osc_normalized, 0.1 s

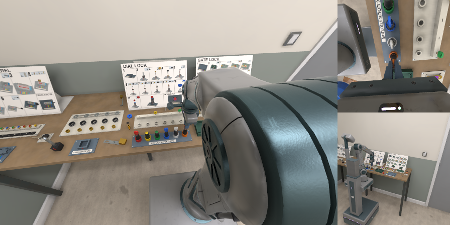R 347 9 91, 1 0 -100, 100 1 1, 4. Base. Head -7 46. Camera 3 141 562, 69 -8 -72, -11 -99 0

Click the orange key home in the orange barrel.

[0.000, 0.000, -0.020, 0.000, 0.000, 0.000, 1.00, 0.000, 0.000, 0.000, 0.000, 0.000]
